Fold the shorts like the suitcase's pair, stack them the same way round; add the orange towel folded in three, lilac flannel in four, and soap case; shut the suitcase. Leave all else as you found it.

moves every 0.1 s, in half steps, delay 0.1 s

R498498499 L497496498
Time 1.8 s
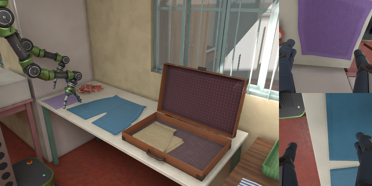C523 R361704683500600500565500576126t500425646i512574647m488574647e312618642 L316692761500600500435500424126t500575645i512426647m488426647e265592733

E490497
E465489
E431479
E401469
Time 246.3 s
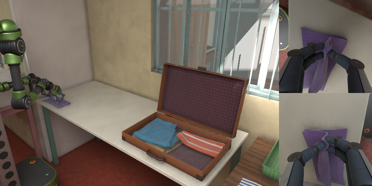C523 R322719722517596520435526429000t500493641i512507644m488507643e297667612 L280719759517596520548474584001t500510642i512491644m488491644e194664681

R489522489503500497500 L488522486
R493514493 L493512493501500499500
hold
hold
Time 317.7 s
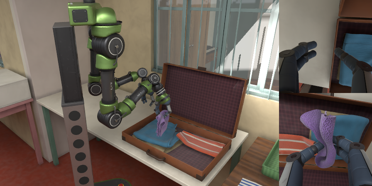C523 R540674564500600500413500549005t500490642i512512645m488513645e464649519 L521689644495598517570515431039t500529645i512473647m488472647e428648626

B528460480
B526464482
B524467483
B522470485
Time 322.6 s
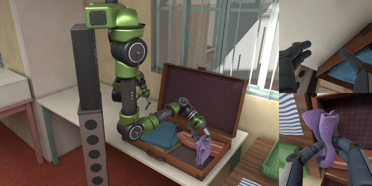C523 R587691521529593476429538560005t500489642i512511644m488512645e489649494 L502703662482596477595512471065t500542645i512459647m488459647e472649598

R500530500495500492500 L535508567506502478500t500504500i500495500m500495500
R498528500494500494500 L540506561505504480500t500504500i500496500
R498522500496500496500 L537502551505504482500m500497500
R498516498498500496500 L530500536503504486500i500498500
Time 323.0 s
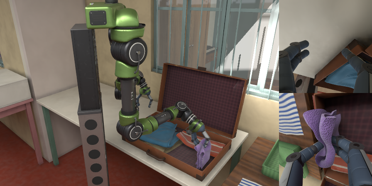C523 R587697521533590472431543558005t500489642i512511644m488512645e489649494 L510705676494598480595499470076t500547645i512454647m488454647e474649608

R498510498 L517500519
hold
L500498500
hold
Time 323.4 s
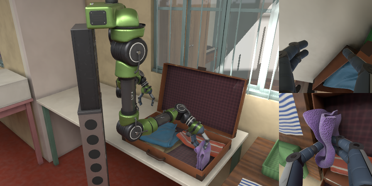C523 R587698521534590472431544558005t500489642i512511644m488512645e488649493 L512705678498598481595496469077t500548645i512453647m488454647e475649611

hold
hold
hold
R498498496 L500500496
hold
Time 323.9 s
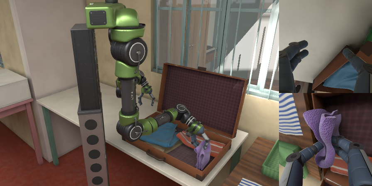C523 R587698521534590472431544558005t500489642i512511644m488512645e488649493 L512705678498598481595496469077t500548645i512453647m488454647e475649611

hold
R500498498
L498498498
hold
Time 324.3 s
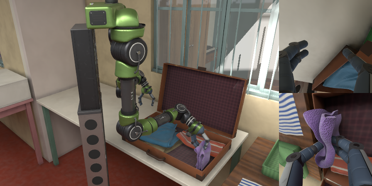C523 R587698521534590472431544558005t500489642i512511644m488512645e488649493 L513705678498598481595496469077t500548645i512453647m488454647e475649611

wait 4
R500496496498502498500
R505492492
R511490489496502496500
R515488485494500496500
